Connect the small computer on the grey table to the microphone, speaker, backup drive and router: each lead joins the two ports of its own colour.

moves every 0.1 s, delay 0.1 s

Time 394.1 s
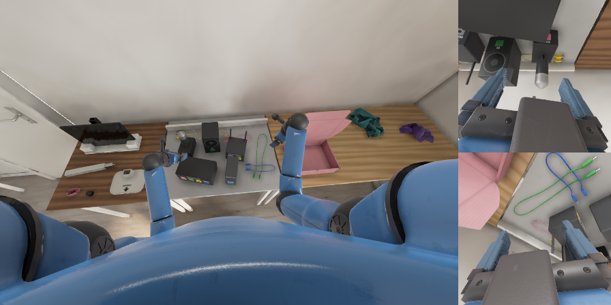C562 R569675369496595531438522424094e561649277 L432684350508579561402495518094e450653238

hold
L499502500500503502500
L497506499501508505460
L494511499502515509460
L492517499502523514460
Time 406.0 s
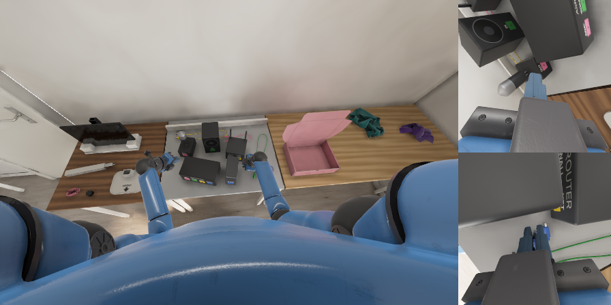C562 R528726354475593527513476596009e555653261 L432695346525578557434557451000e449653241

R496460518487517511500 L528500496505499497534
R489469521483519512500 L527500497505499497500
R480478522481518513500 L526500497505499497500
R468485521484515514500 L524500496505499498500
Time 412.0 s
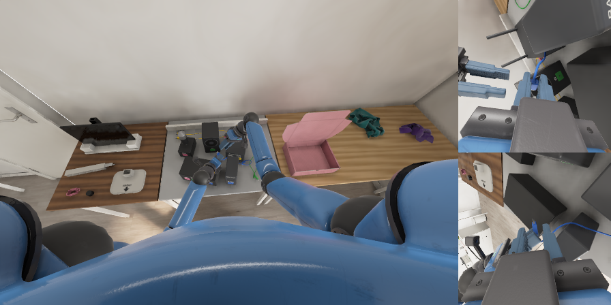C561 R496685362440577480566562543029e548641295 L493695352530558576440573468016e447653233

R543494508500497499500 L541494500495506517500
R535499498500497499471 L540500485495508518500
R521502491500497499500 L538506473496509517500
R506505488499496498500 L536512465496510515500
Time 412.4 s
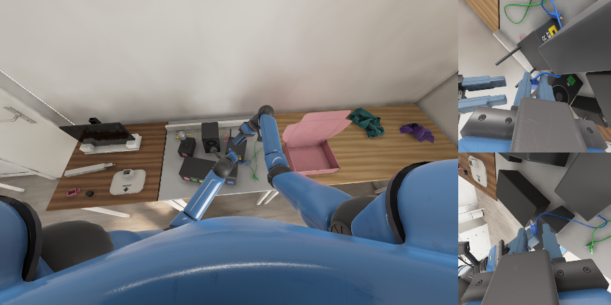C562 R514682365442578478565561545029e553639298 L510693352520569569421553470016e454653245

R493506488498496498500 L534516463496510514500
R486507489497496499500 L524514462496511513500
R485509490497496499500 L511507460496512512500
R486509490498496499500 L494501458496511511500
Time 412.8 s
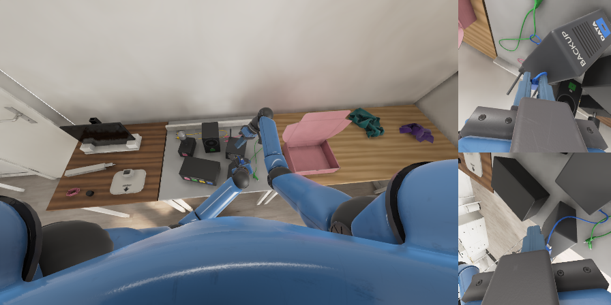C562 R512686360445578471563562547000e552639298 L526698336514577562406530483016e457653246

R490508488498496500500 L475498457495509510500
R493507487498497500500 L466497460496509508500
R497507488499497500500 L464505464497508507500
R500509490499497500500 L467518469498507506500
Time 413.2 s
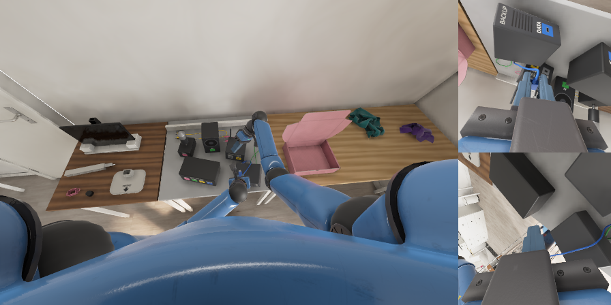C562 R508689356447578466561563549000e550640297 L517698319511582556402517495016e447653237

R503510493498498500500 L474532476498507506500
R504511495498498500500 L482542484498506506500
R504510496499498500500 L489548492498505506500
R504510497499498499500 L493550499498505505500
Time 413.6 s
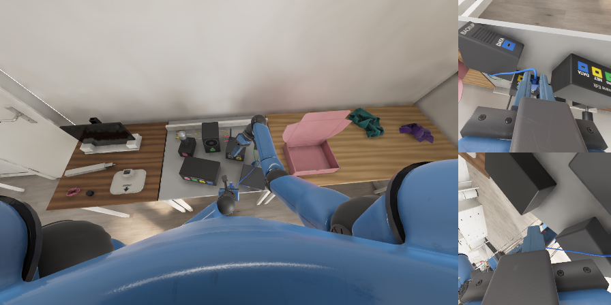C562 R509694352449577462559564550000e551640296 L505714308508585552400506506016e437652230

R503510497498498499500 L497548504499504505500
R502507498 L500539505500502504500
R502505499499499499500 L501527504500502502500
L501515502
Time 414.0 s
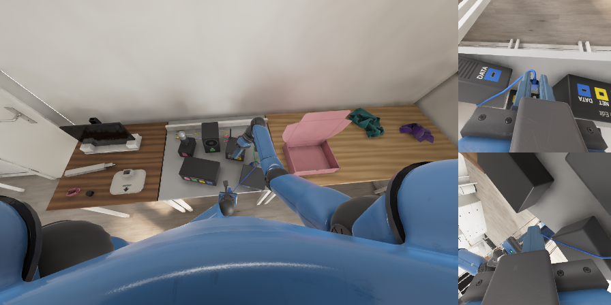C562 R510698351450576459558564550000e550640297 L504732309506586551401500510016e442653233

L500506501
hold
hold
hold
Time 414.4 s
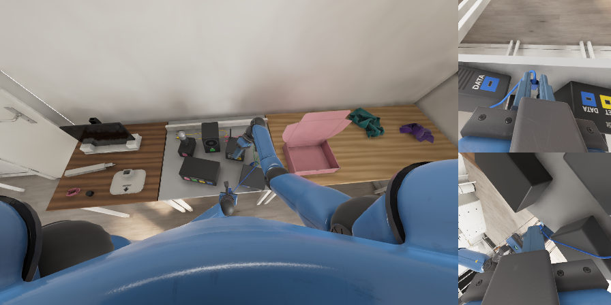C562 R511698351451577459558564550000e550639297 L504736310506586551401500512016e443653234

R499502499 L500499502
R498505498 L500499505
R497508497 L501499509500499499500
R496510497 L502499512501499498500
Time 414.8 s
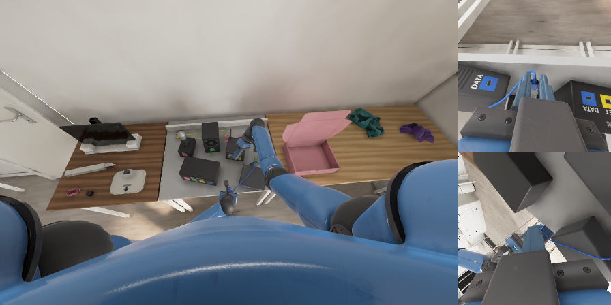C562 R510700351451577458558564550000e550640297 L504736311506586551401500511016e444653235

R496511497 L502499512501500498500
R497511497 L501499510
R498509498 L501499506
R499506499 L501499503
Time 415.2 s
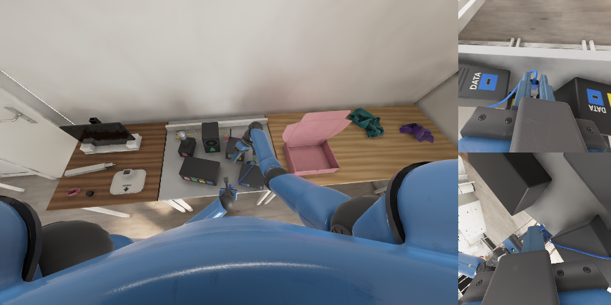C562 R509705349451577458558564550000e549640297 L505736316507585551401502511016e446653236

hold
L500500501
hold
hold
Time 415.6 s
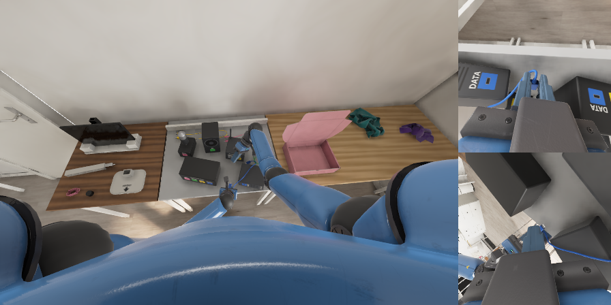C562 R508706349451577459558564550000e549639298 L505736317507585551401502511016e447653237

R500504500 L501499501
R500508500 L501499503
R500505499 L500500507
L500500509
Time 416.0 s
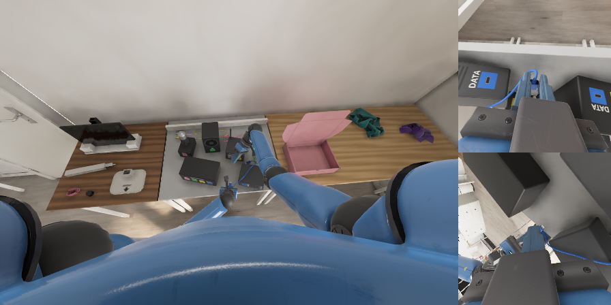C562 R509708349451577458558564550000e549639298 L505736318507585551401502511016e447653237

R500500498 L501500507
L501500504
hold
L500499499
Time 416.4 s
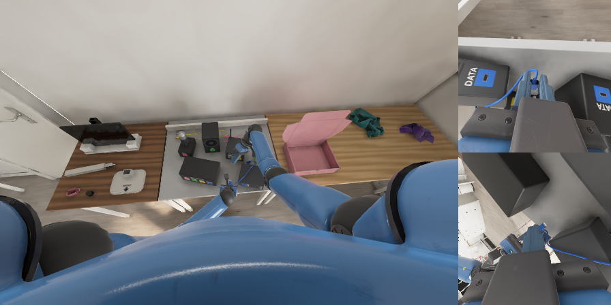C562 R508708349451577459558564550000e549639298 L505736321507585551401502511016e449653239

L499499496
R500500501 L499500493
R500500502 L499500495
hold
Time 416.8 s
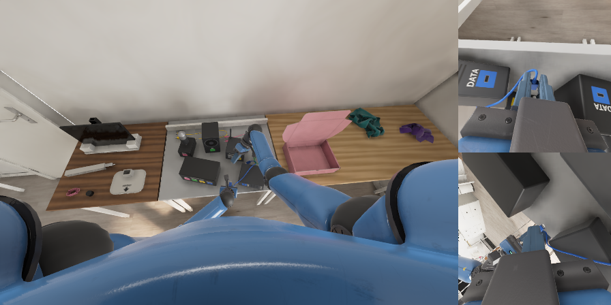C562 R508708349451577459558564550000e549639298 L505736319507585552401502511016e448653238

hold
hold
R507497499501503498500
R516493497502506496500
R528488495504510494500
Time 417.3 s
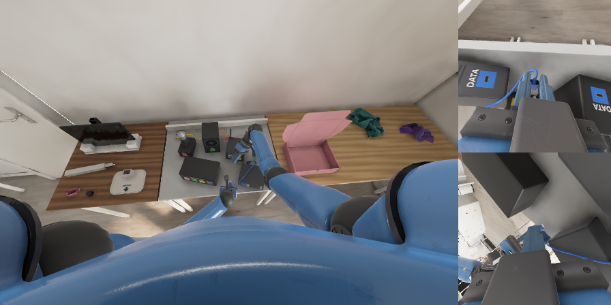C562 R511707349451578461561562548000e551642294 L505736319508585551401502511016e448653237

R539483493506513492500
R545481492507516491500
R547481492507518491540 L500499499
R548482493507518492540 L500494500
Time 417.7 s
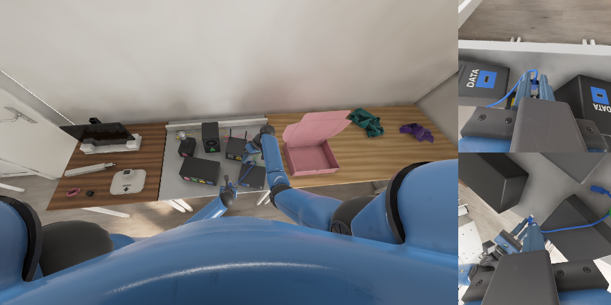C562 R526701347454586476575552541000e556648281 L505736319508585551401502511016e448653238

R550484493508519493540 L500488500
R551488493509520495540 L501478502501500499500
R552491492509520496540 L503469503
R552493492509520496540 L506464506500500499500
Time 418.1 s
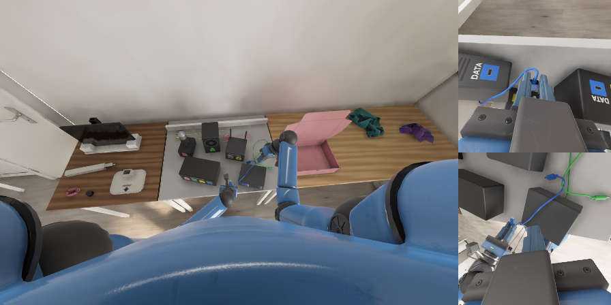C562 R551693343460592504590539519000e560653262 L505728319508585552401503511016e446653235

R553494492510521497540 L509461509500501498500
R553495493511521499540 L512459512501501497500
R553495493511520500540 L512459513501501497500
R551495493511519501540 L513459514501501497500
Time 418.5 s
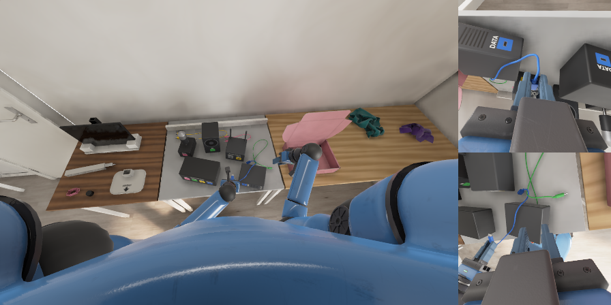C561 R574690340467590530593535495039e558653252 L509710324512584553401506512016e447653237

R547495494511518502535 L513459514501500497500
R536496495508514502500 L513459514501500497500
R523498497505509501500 L512459513501501498500
R511499499 L512460513501501498500
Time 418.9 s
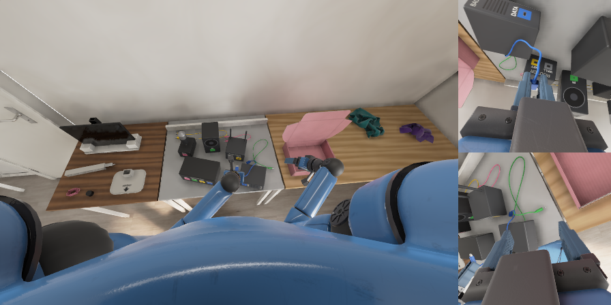C562 R590688338473584547589540480081e556653249 L514694329516583553401510513016e450653240

L512461513501501497500
L511462512501501497500
L511463511501500497500
L510466510501500498500
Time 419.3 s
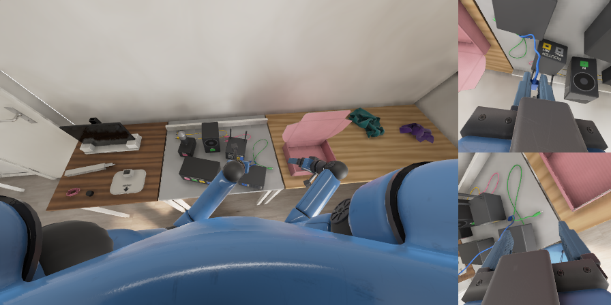C562 R593688337475583550589540477081e556653249 L520677334520582554402514515016e456653246

L509468509500501498500
L508469508500501498500
L507470508501500498500
L507470508501500498500
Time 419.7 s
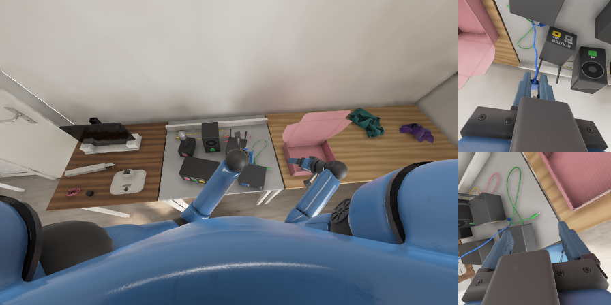C562 R593688337475583550589540477081e556653249 L524662339523581555403517516016e462651254

L508470508
L508470508500501498500
L508470508
L507471508501500498500
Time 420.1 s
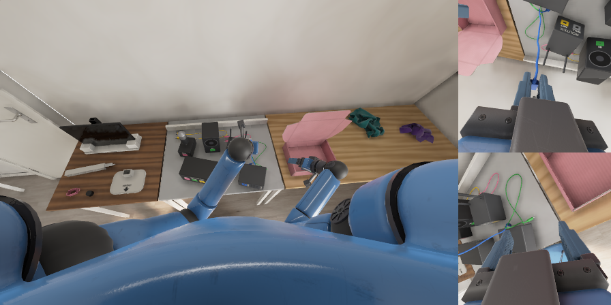C562 R593688337475583550589540477081e556653249 L527649342526579555403520517016e469649261

L507471508501500498500
L508470508501501498500
L508470508
L507471507500500498500
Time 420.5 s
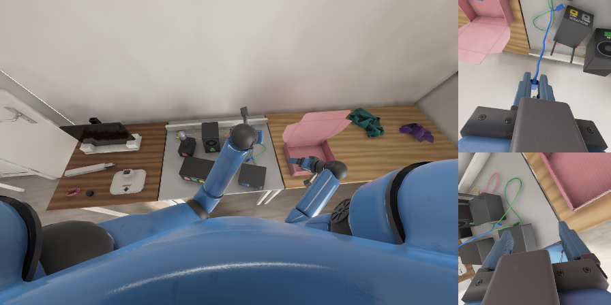C562 R593688337475583550589540477081e556653249 L530636346528578556404522518016e476644269

L507474506500500498500
L505480505
L503487503501500499500
L501493501
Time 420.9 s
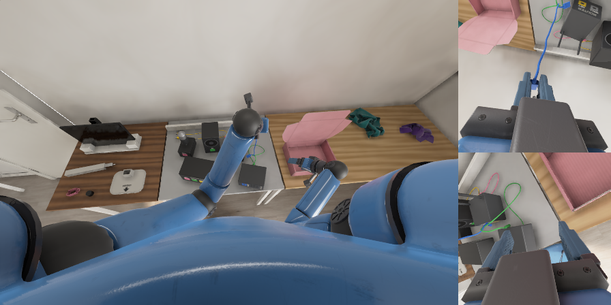C562 R593688337475583550589540477081e556653249 L533625349530577556405524518016e481639276

L500498500
hold
hold
hold
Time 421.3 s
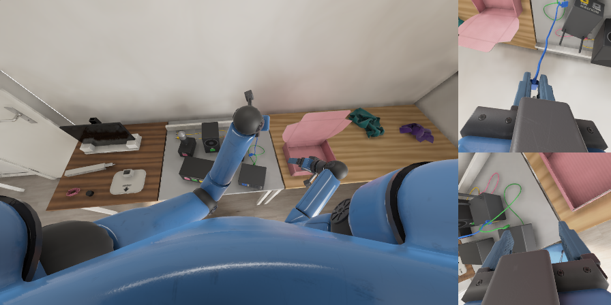C562 R593688337475583550589540477081e556653249 L534623349530577557405525518016e482639277

hold
hold
hold
hold
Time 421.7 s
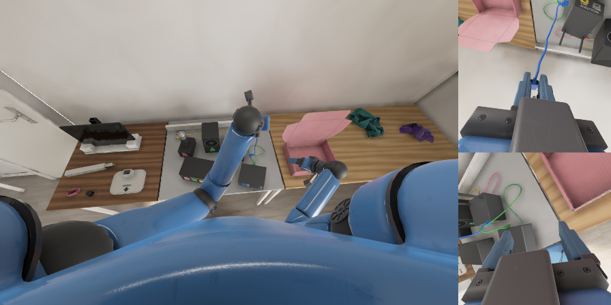C562 R593688337475583550589540477081e556653249 L534623349530577557405525518016e482639277

hold
hold
hold
hold
